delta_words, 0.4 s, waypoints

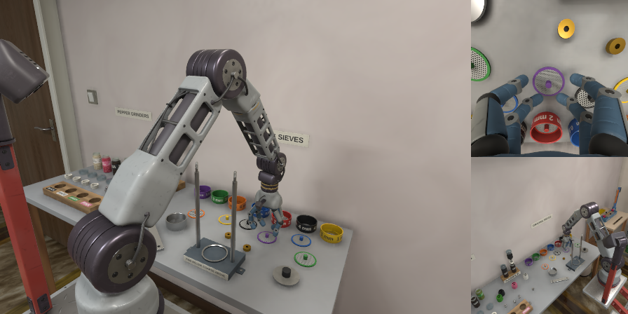R 127 547 839, 0 100 0, -87 0 49, 65, tips 18 -41 147, 18 41 146, -18 19 147, -18 -19 147. Base. Camera 599, 1 32 95, 100 -3 0

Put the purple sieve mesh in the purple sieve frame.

R left 5 down 6 near 6 tipaway 0 open 1t500501500i500500500m500500500r500501500 B500500500
